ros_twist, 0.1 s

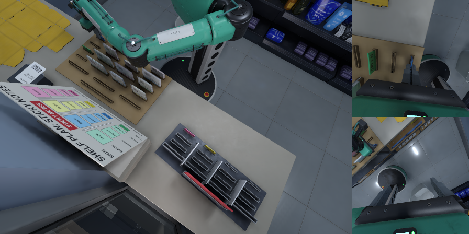R 377 -441 339, 0 1 -100, 0 -100 -1, 110. L 540 -215 40, 0 0 -100, -90 -43 0, 2. Base. Camera 591 595 795, -23 -24 -94, -86 51 8

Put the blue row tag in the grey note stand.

right_twist: {linear: {x: 0.000, y: 0.000, z: 0.000}, angular: {x: 0.00, y: 0.00, z: 0.00}}
right_gripper: {position: 0.110}
left_twist: {linear: {x: 0.000, y: 0.000, z: 0.040}, angular: {x: 0.00, y: 0.00, z: 0.00}}
left_gripper: {position: 0.000}
cmd_vel: {linear: {x: 0.000, y: 0.000}, angular: {z: 0.00}}
